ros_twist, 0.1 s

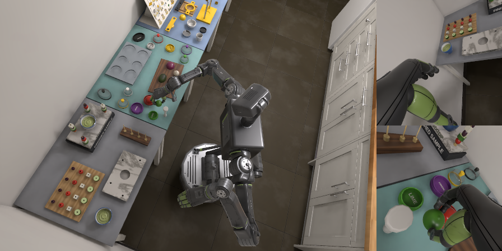R 484 -295 82, -1 1 -100, 99 17 -1, 37, tips 15 21 124, 24 73 125, 6 73 125, -10 42 56, -22 41 51. L 292 367 387, 0 -1 -100, -98 -19 0, 96, tips 15 12 123, 21 -106 124, 4 -106 125, -13 -107 122, -28 -104 102. Base. Camera 459 551 1593, -11 -41 -91, -99 -1 12

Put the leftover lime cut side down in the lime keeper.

right_twist: {linear: {x: 0.089, y: 0.186, z: -0.006}, angular: {x: -0.05, y: -0.04, z: -0.01}}
right_gripper: {position: 0.022}
right_thumb: {thumb_x: 0.000, thumb_y: 0.000, thumb_z: 0.000}
right_index: {index_x: 0.000, index_y: 0.000, index_z: 0.000}
right_middle: {middle_x: 0.000, middle_y: 0.000, middle_z: 0.000}
right_ring: {ring_x: 0.000, ring_y: 0.000, ring_z: 0.000}
right_little: {little_x: 0.000, little_y: 0.000, little_z: 0.000}
left_twist: {linear: {x: 0.002, y: 0.004, z: -0.002}, angular: {x: 0.00, y: 0.00, z: 0.00}}
left_gripper: {position: 0.096}
left_thumb: {thumb_x: 0.000, thumb_y: 0.000, thumb_z: 0.000}
left_index: {index_x: 0.000, index_y: 0.000, index_z: 0.000}
left_middle: {middle_x: 0.000, middle_y: 0.000, middle_z: 0.000}
left_ring: {ring_x: 0.000, ring_y: 0.000, ring_z: 0.000}
left_little: {little_x: 0.000, little_y: 0.000, little_z: 0.000}
cmd_vel: {linear: {x: 0.000, y: 0.000}, angular: {z: 0.00}}
